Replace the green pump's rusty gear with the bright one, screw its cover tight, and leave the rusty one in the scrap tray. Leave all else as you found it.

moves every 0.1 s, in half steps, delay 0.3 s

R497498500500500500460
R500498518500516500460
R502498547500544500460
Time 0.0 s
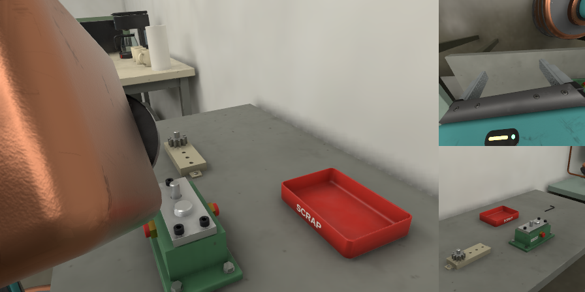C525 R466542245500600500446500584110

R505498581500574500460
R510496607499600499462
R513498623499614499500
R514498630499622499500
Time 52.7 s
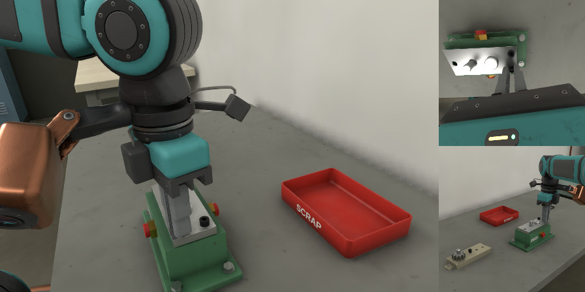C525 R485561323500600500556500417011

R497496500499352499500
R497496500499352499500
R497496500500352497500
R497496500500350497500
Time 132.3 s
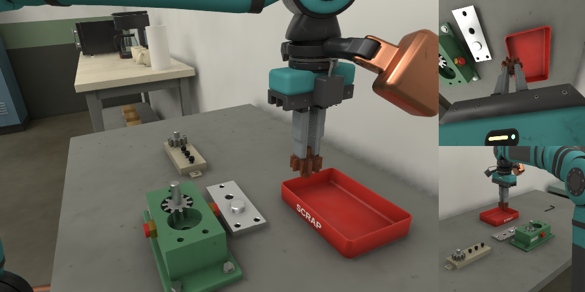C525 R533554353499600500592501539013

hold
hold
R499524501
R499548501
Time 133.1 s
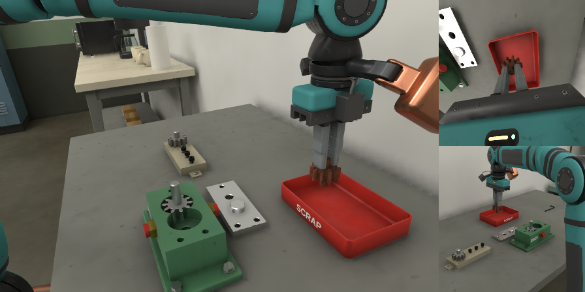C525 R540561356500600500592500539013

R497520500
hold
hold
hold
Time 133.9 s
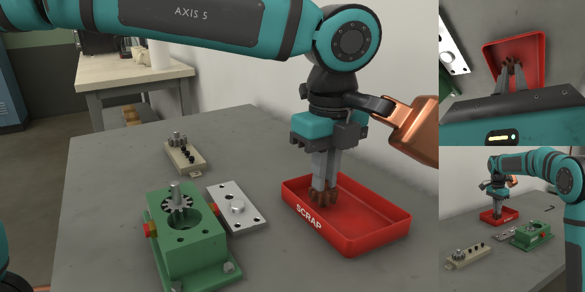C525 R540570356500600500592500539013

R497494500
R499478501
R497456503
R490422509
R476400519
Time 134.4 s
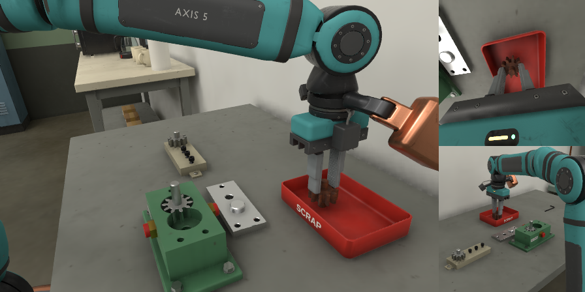C525 R540571356500600500592500539028

R451404541
R427426565
R406456587
R394476598
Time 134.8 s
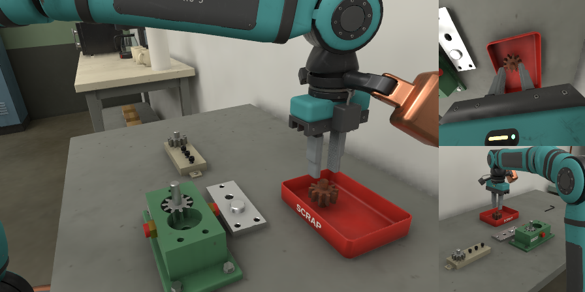C525 R539562357500600500592500539028

R388490600
R387494601
R387498601
R387498601
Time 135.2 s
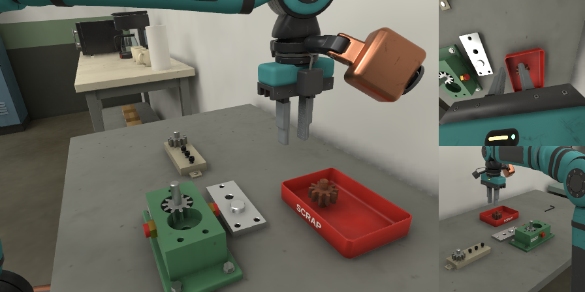C525 R527553368500600500592500539028

R387498601
R385498603
R385498603
R385498603
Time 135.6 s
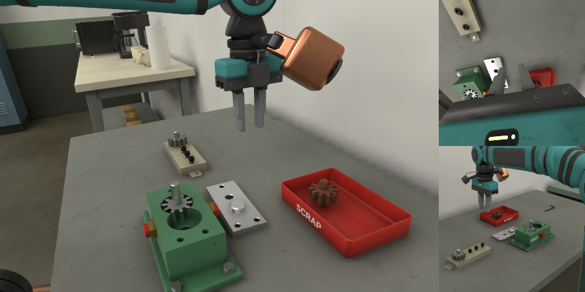C525 R510553384500600500592500539028

R387498601
R388500603
R391510600
R397524595
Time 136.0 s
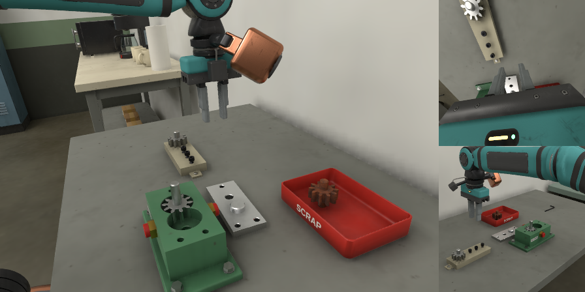C525 R493553400500600500592500539028

R420542572
R446554548
R470546524
hold
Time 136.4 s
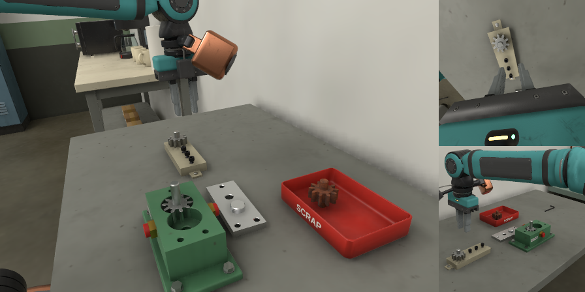C525 R476554416500600500592500539028

hold
hold
hold
R500516500500490500500
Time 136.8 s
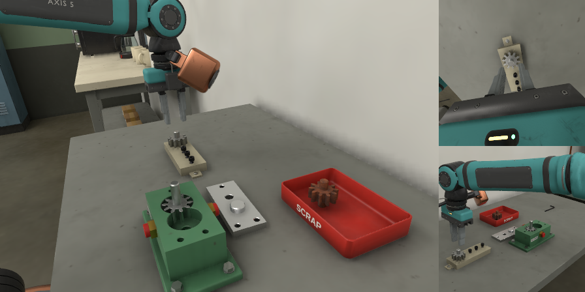C525 R470561422500600500592500539028

R499532501500482500500
R499540501500476500500
R497538500500478500500
R499532499
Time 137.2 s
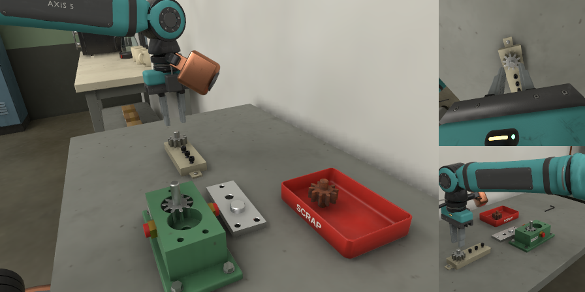C525 R470563422500600500591500541028

R499526499
R499518499500496500500
hold
hold
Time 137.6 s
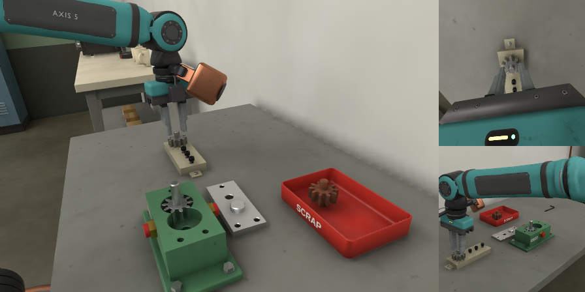C525 R469569422500600500587500550028

hold
hold
R499498499501500499472
hold
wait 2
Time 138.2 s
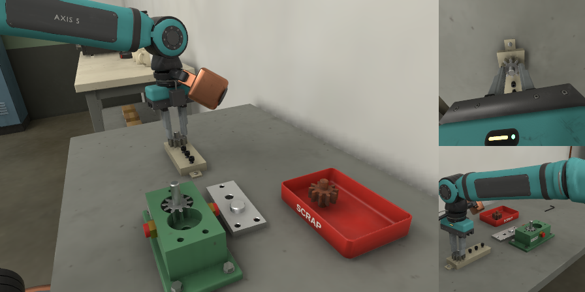C525 R470571422500600500586500551028

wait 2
R499490499
R499478499
R499460499
R497440500500502500500
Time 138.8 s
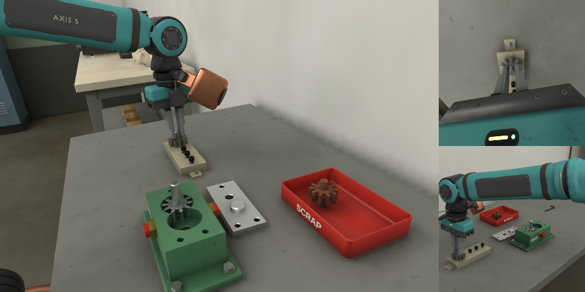C525 R470571422500600501586500551013

R499416499500504500500
R499390499500506500500
R503382479500508500500
R509392447500510500500
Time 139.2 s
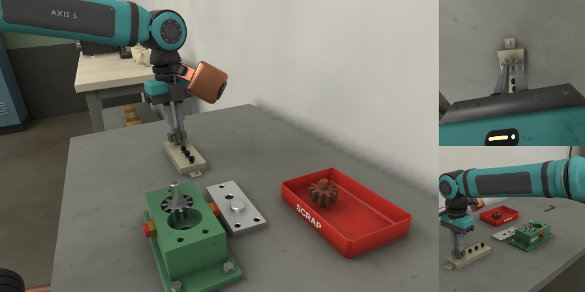C525 R470566422500600501586500551013

R513420410500510500500
R519452381500512500500
R523476364499510499500
R524490355497512500500
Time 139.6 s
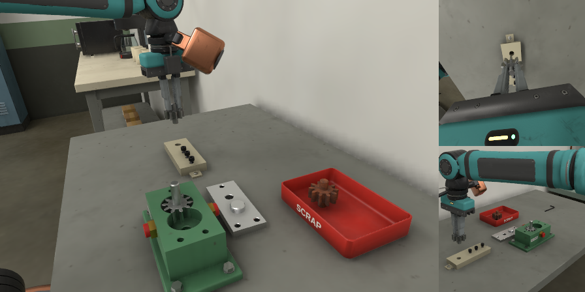C525 R470550420500600500588500548013

R524494353497510500500
R522496351497512500500
R525496351499510499500
R524496350499510499500
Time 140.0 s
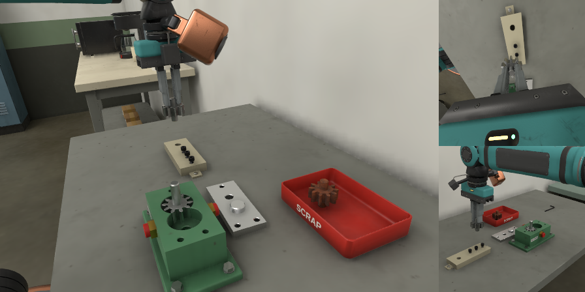C525 R473544401500600501590500543013

R524496350499510499500
R522498351499512499500
R524498353497512500500
R525498351497512500500
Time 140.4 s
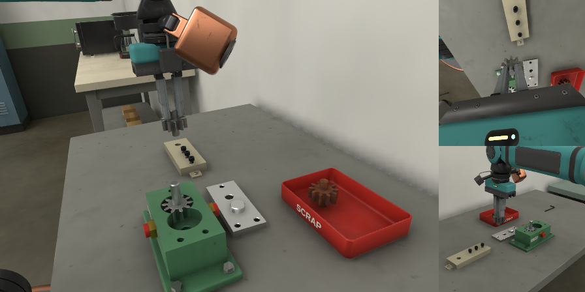C525 R477544378500600501593500537013

R525504354497510500500
R522516357499510499500
R518540382499510499500
R512566420
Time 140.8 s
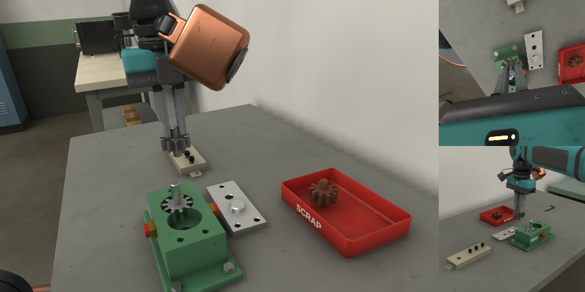C525 R481544356500600501595500531013

R505578455499506501500
R501570480
R499550493
hold
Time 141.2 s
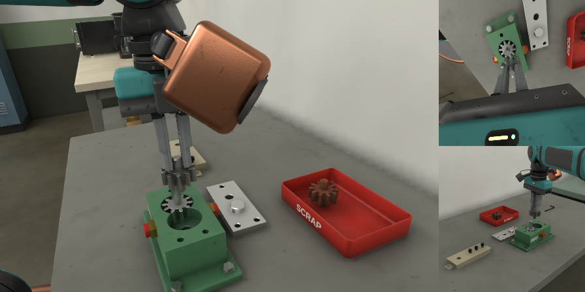C525 R484548336500600501596499526013

R497510500
hold
hold
hold
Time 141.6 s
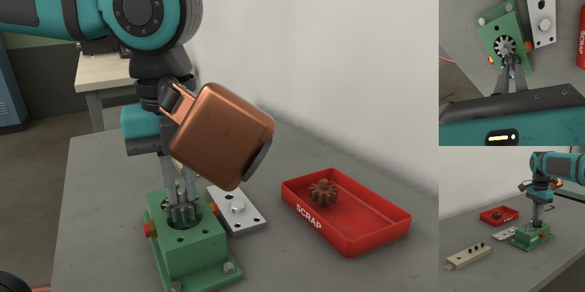C525 R485558334500600500597500525013

R499500501499502499500
R499502501499504499500
R499506501
R497508500
R497510500
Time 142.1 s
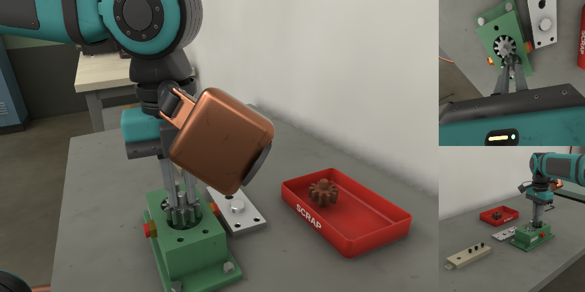C525 R485559334500600500597500525013

R497512500
R497516500
R497520500
R497522500
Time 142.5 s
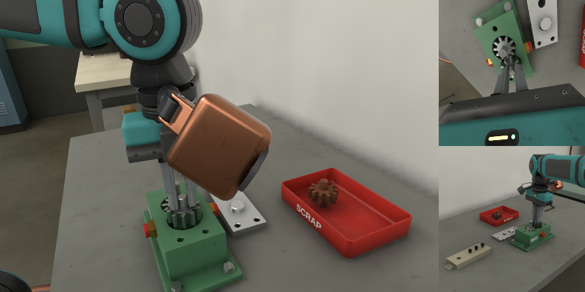C525 R485560334500600500597500523013

R497522500
R497514500
hold
hold
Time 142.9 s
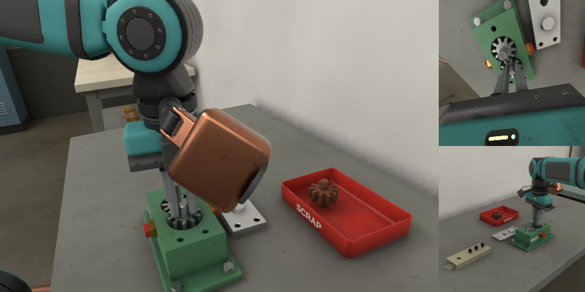C525 R485564334500600500597500523013

hold
R500502500500500500513
hold
hold
R497498500
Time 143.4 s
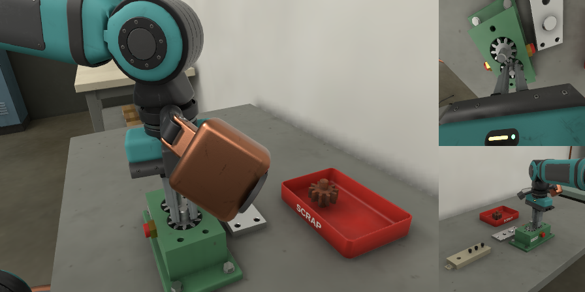C525 R485565334500600500597500523013

R497484500
R497458500
R505434512500498500540
R518422529500496500540
R538432555500494500532
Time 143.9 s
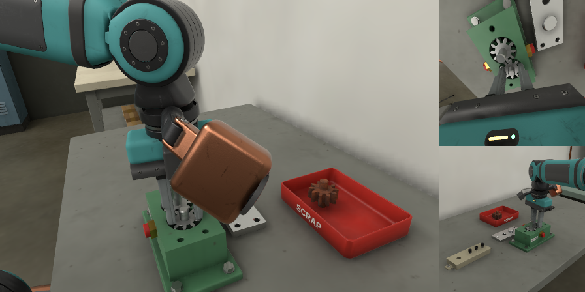C525 R485565334500600500597500523026

R558454580500492500500
R571478597500490500500
R576494609501490499500
R568520600503490500500
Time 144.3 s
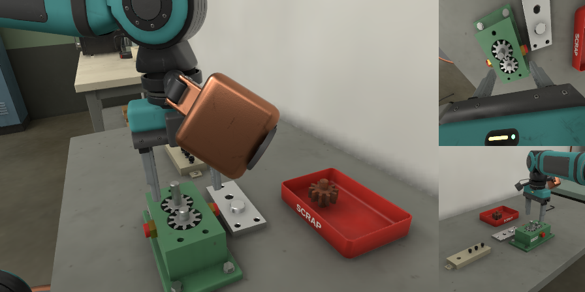C525 R487555337500600500597500525072

R551556578503490500500
R531582550
R513586526501494499500
R502568511
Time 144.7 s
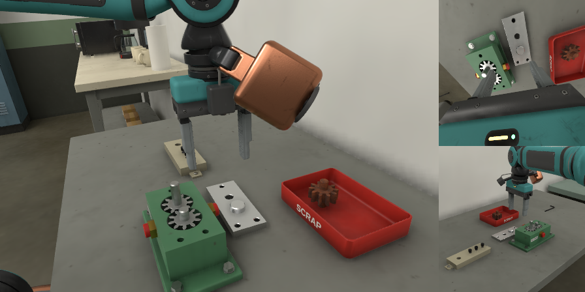C525 R499553353500600499595500530072

R498540504
R496518501500498500500
hold
hold
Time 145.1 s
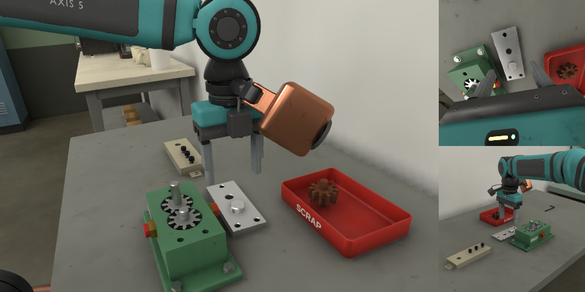C525 R503566359500600500594500533072

hold
R497520500
R497542500
R497556500
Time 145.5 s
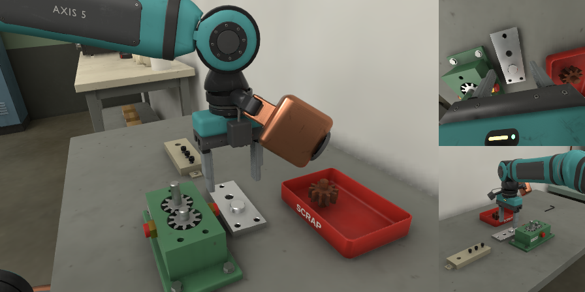C525 R503568359500600500594500534072

R497556500
R497546500
R497538500
R497524500
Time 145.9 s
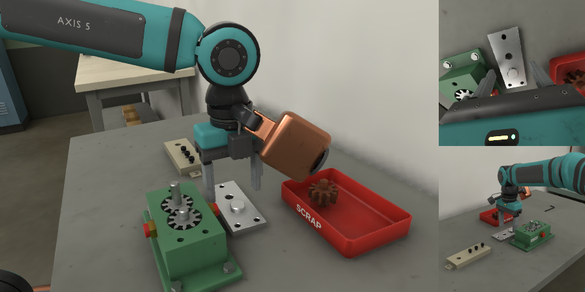C525 R503574359500600500594500534072

hold
hold
hold
hold
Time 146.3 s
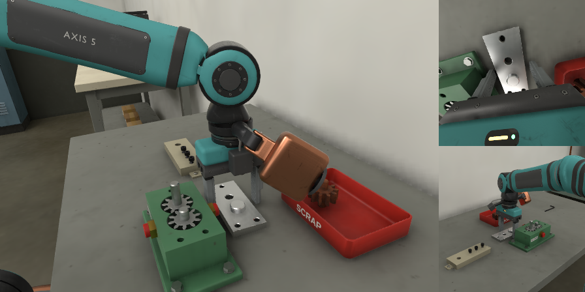C525 R503580359500600500594500534072

R497498500500500500460
R497498500500500500460
R497498500500500500460
R499498501500500500490
R499496501500500500490
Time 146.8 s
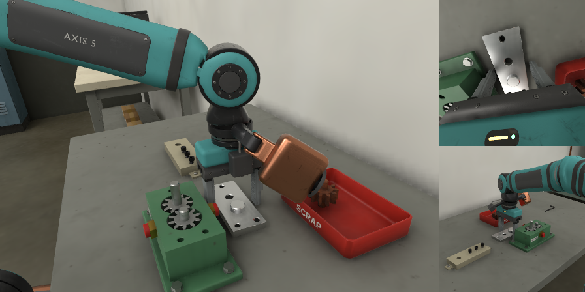C525 R502581359500600500594500534067

R499484501500500500490
R497466500
R497436500
R497410500
R497386500499498499500
R496374498
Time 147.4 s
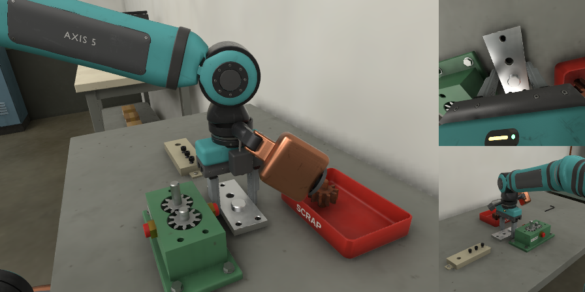C525 R503580359500600500594500534058

R485372486500496500500
R469384471500496500500
R446418446
R426452426500496500500
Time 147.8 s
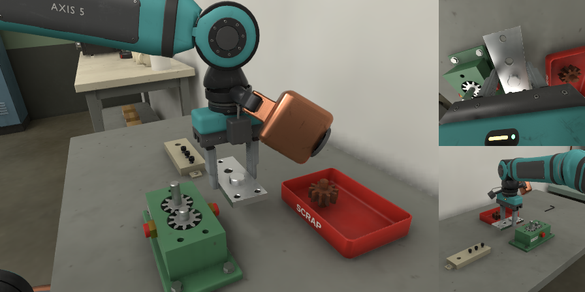C525 R503565359500600500594500535058

R413480412500496500500
R412496410500496500500
R428512425
R448526448
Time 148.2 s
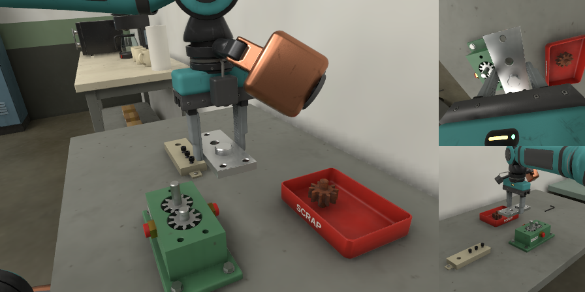C525 R496550352500600500593500536058

R471526470
hold
hold
hold
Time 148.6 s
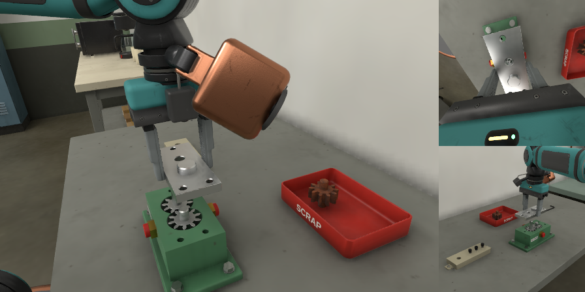C525 R485552340500600501592500538058

R496498498
hold
hold
hold
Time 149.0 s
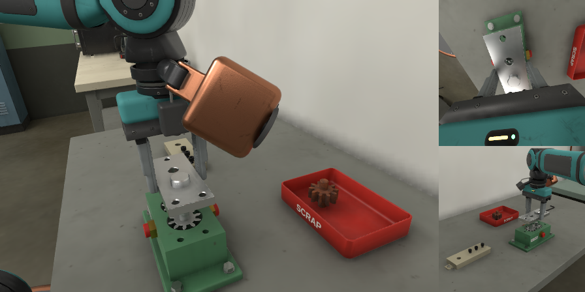C525 R483554338500600500592500538058

R497500500
R497504500500498500500
R497512500
R497518500
R499526501
R499532501
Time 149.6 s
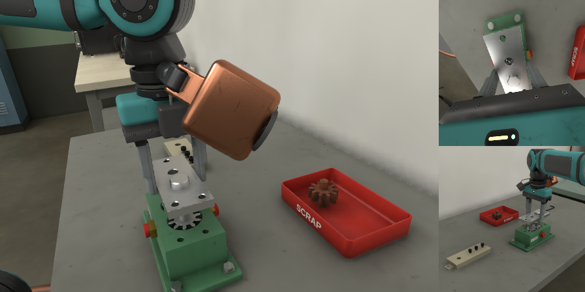C525 R483555338500600500592500539058

R499538501
R497538500
R497532500
R497526500
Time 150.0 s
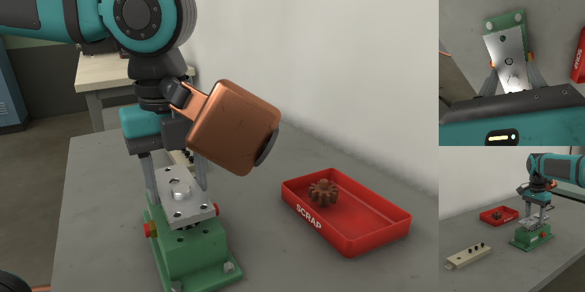C525 R483559338500600500592500539058

hold
hold
R499500499
hold
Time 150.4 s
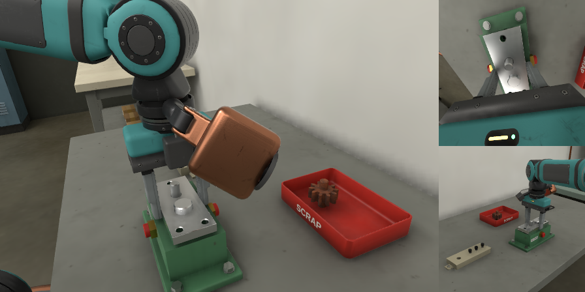C525 R483565338500600500592500539058

hold
R499502499499500499516
hold
R497500500
hold
R497488500
